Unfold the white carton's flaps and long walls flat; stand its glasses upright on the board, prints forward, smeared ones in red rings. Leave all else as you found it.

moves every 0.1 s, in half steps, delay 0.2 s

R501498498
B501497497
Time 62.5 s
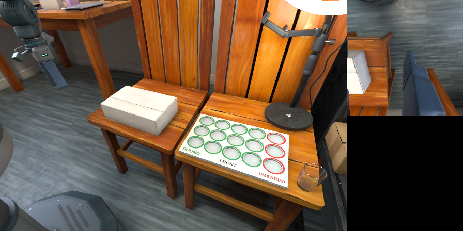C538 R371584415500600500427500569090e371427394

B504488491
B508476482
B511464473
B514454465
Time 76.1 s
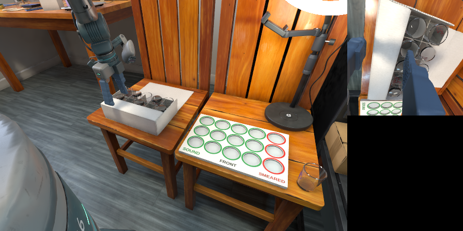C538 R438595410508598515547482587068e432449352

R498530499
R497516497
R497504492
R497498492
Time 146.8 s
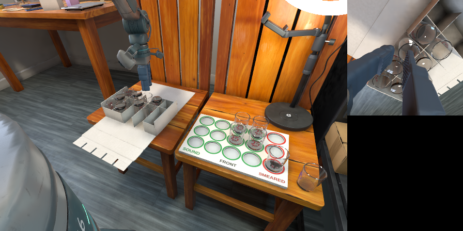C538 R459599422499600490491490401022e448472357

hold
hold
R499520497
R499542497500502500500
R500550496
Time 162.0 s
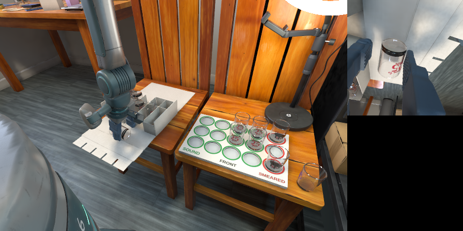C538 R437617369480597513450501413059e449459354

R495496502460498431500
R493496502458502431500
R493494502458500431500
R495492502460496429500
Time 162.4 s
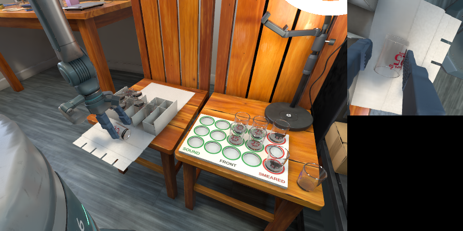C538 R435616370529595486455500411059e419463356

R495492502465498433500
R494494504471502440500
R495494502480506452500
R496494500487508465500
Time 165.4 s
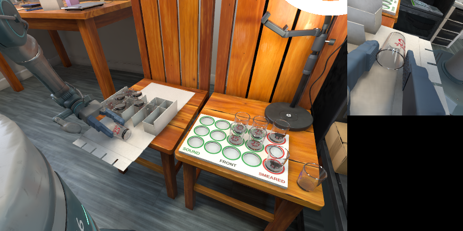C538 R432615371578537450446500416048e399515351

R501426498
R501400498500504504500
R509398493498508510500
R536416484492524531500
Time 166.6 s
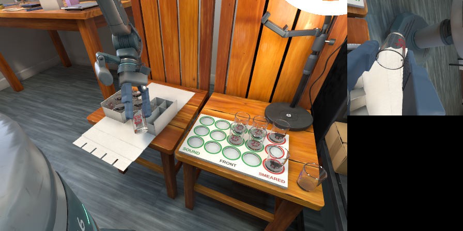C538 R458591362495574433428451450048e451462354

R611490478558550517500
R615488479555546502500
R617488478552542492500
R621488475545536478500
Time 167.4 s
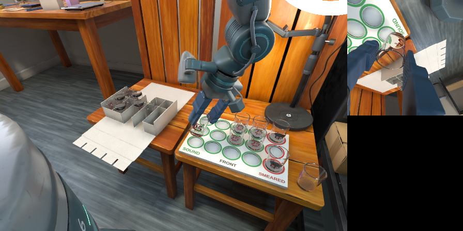C538 R507587352465592520409472468048e501441315

R559556484503506475500
R527570495501502485500
R506562500
R499536504
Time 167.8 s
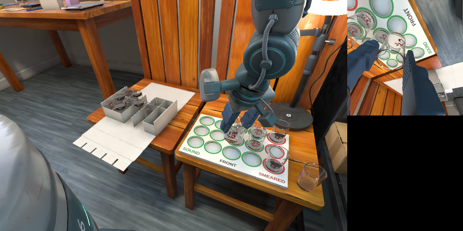C538 R527593346490595531403498476048e507442308

R497510503
R495498502500500500500
hold
R498498499
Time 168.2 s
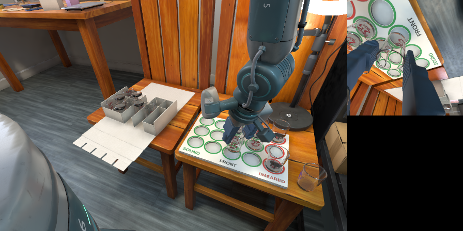C538 R529601346493595531403500477048e509449310

R498500499
R499516497499496502500
R497534497499492504500
R499534497
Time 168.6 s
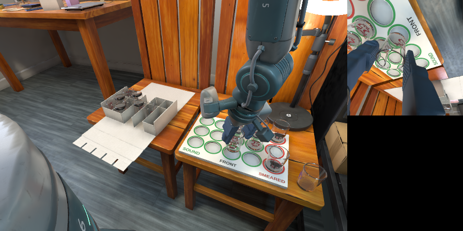C538 R528602347493595530403500477048e509450311

R498520499
R498506499
R498500499
R498500499500498500500
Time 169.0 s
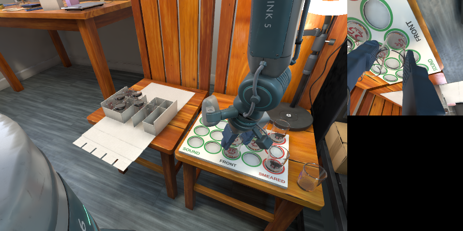C538 R528608346490595529404498473048e511456312

hold
hold
R498500499500500500510
R498500499500500500508
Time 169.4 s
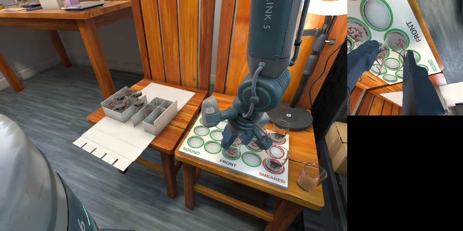C538 R528608346490595530404498473048e511456312

hold
hold
hold
hold
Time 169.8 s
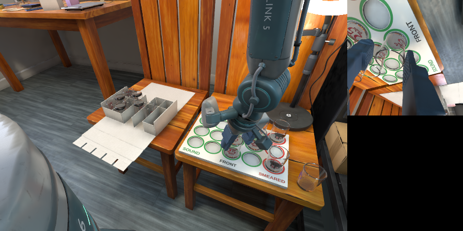C538 R528609346490595529404498473056e511456312

hold
hold
R496498499
hold
hold
R499496497
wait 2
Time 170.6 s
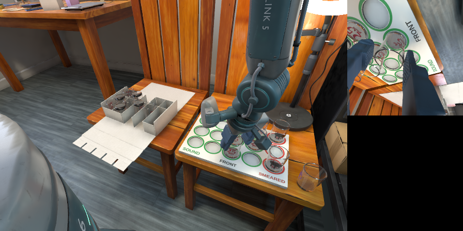C538 R528609346490595529404498473056e511456312

R498496495
R495488490
R495460492
R491434501
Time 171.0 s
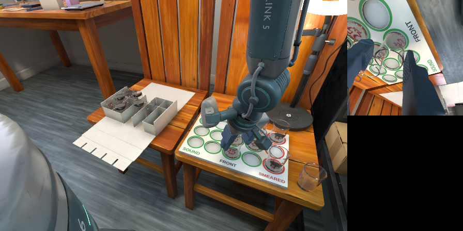C538 R528608346490595529404498473056e511456312

R460436526496494505500
R425456551492488510500
R403478566488484510500
R397492570486484508500
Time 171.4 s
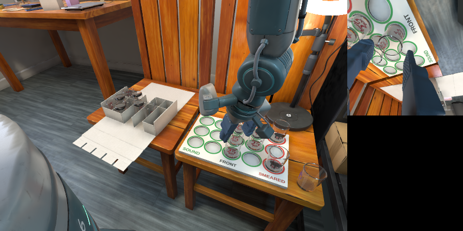C538 R524598347489595529404497471056e507446311

R396496572485482505500
R397496570486482503500
R397496570487482500500
R399496571489482496500
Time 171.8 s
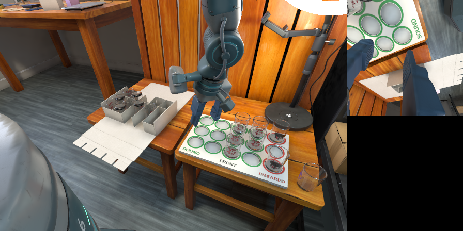C538 R503595362481597517409489461056e493444326

R400496571489482494500
R400496571493482491500
R400500571493484489500
R400502571494486487500
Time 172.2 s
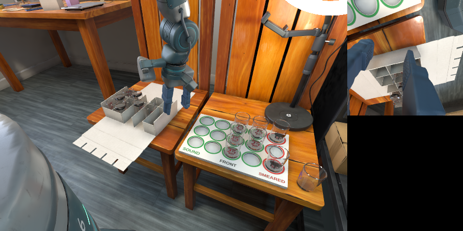C538 R481595377482598505415487450056e474445339

R402504572497486484500
R405506571502488484497
R420506560503492486500
R441504544504494491500
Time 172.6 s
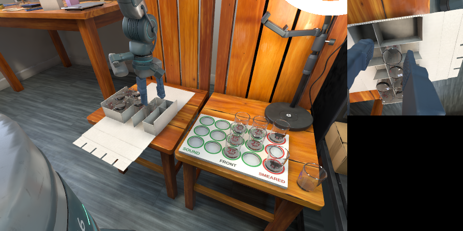C538 R460596393492600499420493441056e454448349

R469500525
hold
R500498500500500500500
hold
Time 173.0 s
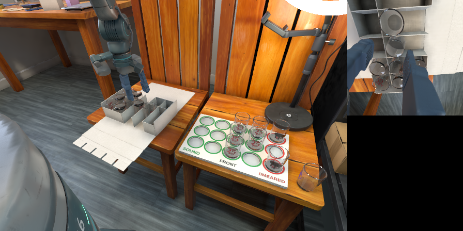C538 R447597403500600500423500437056e442452353

hold
R499496497
hold
hold
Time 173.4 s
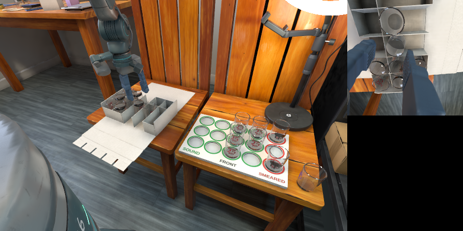C538 R447598403500600500423500437053e441452353

hold
R501520498
R501540498
R499546497502502501500
R498536499
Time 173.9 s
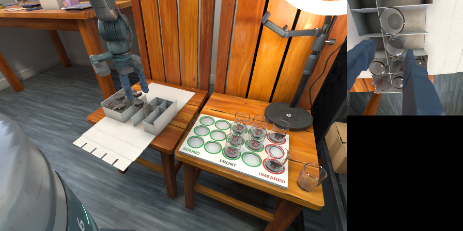C538 R447599403500600500423500437053e441454353

R500520500
R504506501
hold
R501498498
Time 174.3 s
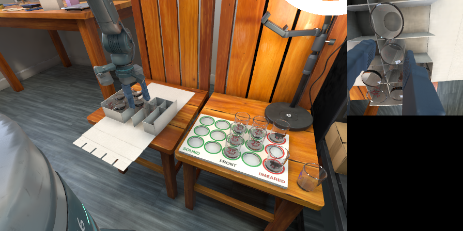C538 R447607403500600500422500437053e442460355

R499498497501500498485
hold
hold
hold
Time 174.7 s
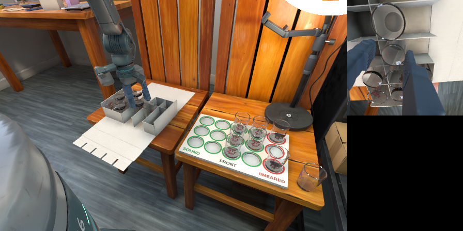C538 R447608403500600501422500437053e442461355

hold
R500498500500500500497
hold
hold
hold
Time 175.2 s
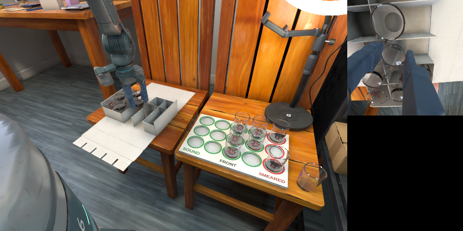C538 R447608403500600500422500437041e442461355

R499462497
R499424497500498500500
R500396496503494497500
R497398486505488491500
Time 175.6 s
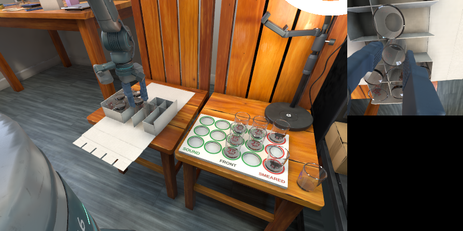C538 R447603403500600500422500437041e442459355

R493430474511474487500
R490468464517462483500
R488492459519462488500
R479498460521476501500
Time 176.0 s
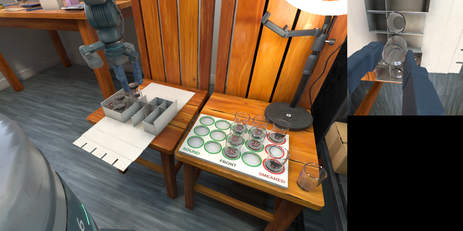C538 R447586400506600508432510427041e439441348

R479502458519492512500
R483504459517498517500
R481506459516498519500
R478506455519494524500
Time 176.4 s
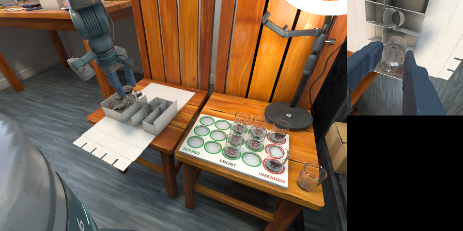C538 R443586392502597523443520421041e438435344

R475504454521486536500
R473504451521482546500
R469506446520482561500
R466510442517484575500
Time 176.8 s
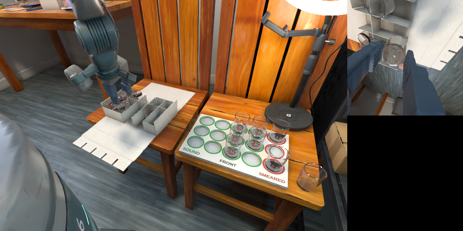C538 R439588383480591536444520419041e446435344

R477536448511488566500
R491568462506492547500
R502582477502494524500
R512580485501498509500
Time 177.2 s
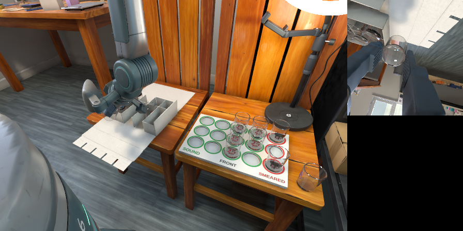C538 R433594373440569540447503415041e469451345

R518564487
R521548484
R525534486
R522530487
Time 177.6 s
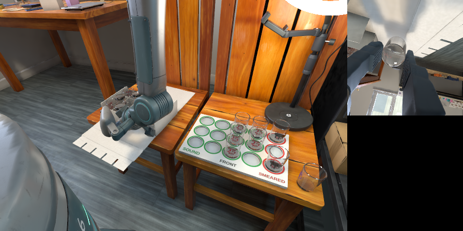C538 R436609370434563540449500414041e479472346

R514520490
R507508494501500498518
hold
R501498498
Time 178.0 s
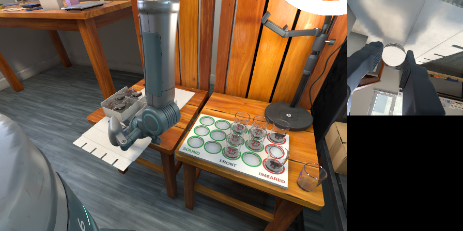C538 R440615367434564540448500414041e484479344

hold
hold
hold
hold
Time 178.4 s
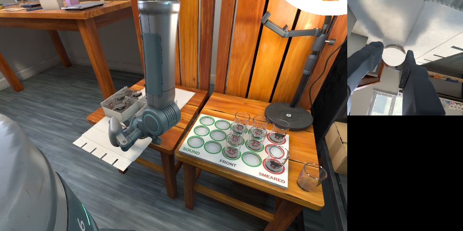C538 R440615367434564540449501414045e484479344

hold
hold
hold
hold
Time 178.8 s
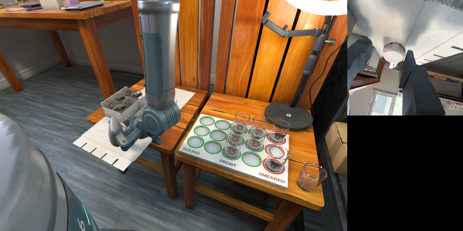C538 R440615367434564540449501414059e484479344

R491500501486500475500
R483502504470500450500
R481502506461500434500
R486502503458500429500
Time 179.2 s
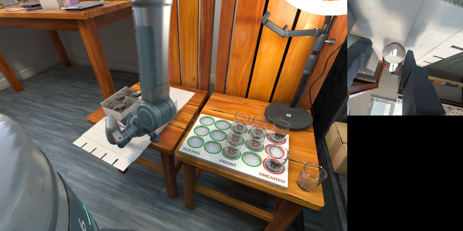C538 R439616368442573535449500414059e481476346

R490500503462494426500
R492500503462488426500
R493500502461490428500
R492496503462494430500
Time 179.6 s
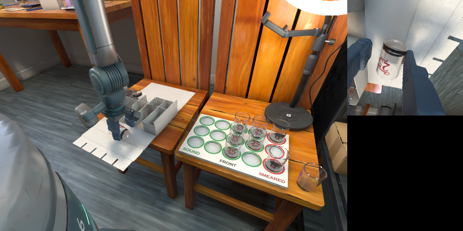C538 R436617369486599510451502413059e448459354

R492494503460500431500
R494494504458502431500
R493494502458500429500
R495492502460496429500
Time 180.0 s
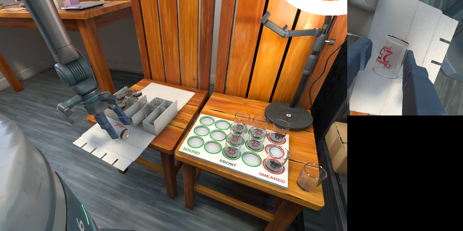C538 R435617370535592481454500411059e419464356

R495492502465498435500
R495492502471504442500
R493494502480508452500
R494494500488508463500
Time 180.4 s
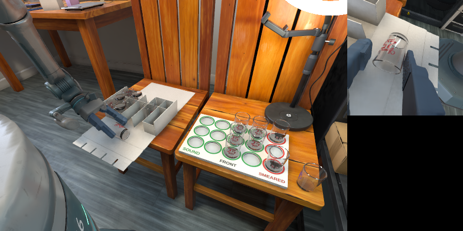C538 R433616370571558460453497412059e401490355

R498496499494504481500
hold
R501498498499500497500
hold
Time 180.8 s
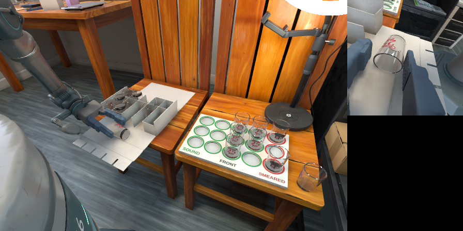C538 R432615371579538453449500414059e398511351

hold
hold
hold
R494498504500504500500
R488500508499510502483
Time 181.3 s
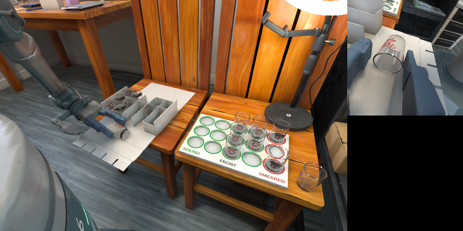C538 R432615371580537452448500414059e398513351

R492500505
hold
hold
hold
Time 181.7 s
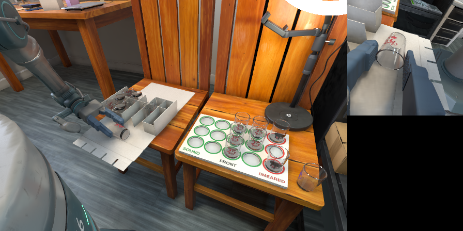C538 R431616372577538449445499417048e399516350

hold
R498460499
R503424499503500499500
R516402502514502497500
R540406502527504491500
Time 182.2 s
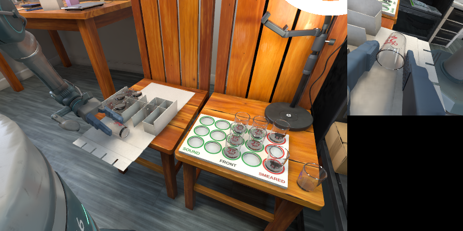C538 R431611372577538449445500416048e399513351

R575430505552508487500
R606462508573514487500
R621480509586524492500
R622486510590532500500
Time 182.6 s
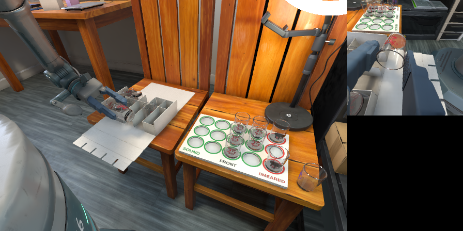C538 R439596373578544456443520420048e402485355

R616488510589540508500
R612490508585548513500
R608490509581554518500
R603488509578560521500
